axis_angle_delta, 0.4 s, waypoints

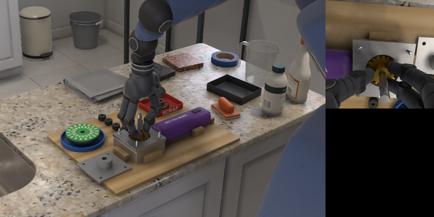R 663 13 1000, 0 1 -100, 1 100 1, 17, tips 0 -20 177, 15 21 179, -15 18 178. Base. Camera -369 880 1784, 65 -60 -47, -66 -75 4

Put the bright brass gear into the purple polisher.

position: 0.0 0.0 4.3; gripper: 2.2; thumb: 0.0 -0.3 0.0; index: 0.0 0.1 0.0; middle: 0.0 0.3 0.0
base: 0.0 0.0 0.0
